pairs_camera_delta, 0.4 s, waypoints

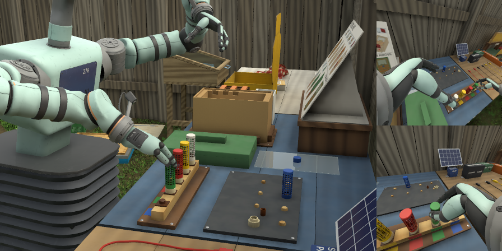R -42 81 1093, 54 58 60, 60 24 -77, 12, tips 13 21 104, 13 54 106, 5 37 62. L 44 -226 1330, -37 80 -48, -92 -23 32, 81, tips 13 10 103, 18 -89 104, 3 -89 105. Base. Camera 1351, 0 -96 -29

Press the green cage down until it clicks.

R: position x=+0 y=-2 z=+0 grip=+1 thumb thumb_x=-1 thumb_y=-1 thumb_z=+0 index index_x=+0 index_y=+2 index_z=+0 middle middle_x=+0 middle_y=+0 middle_z=-2 | L: position x=+0 y=+0 z=+0 | base forward=+0 left=+0 turn_left=+0.0
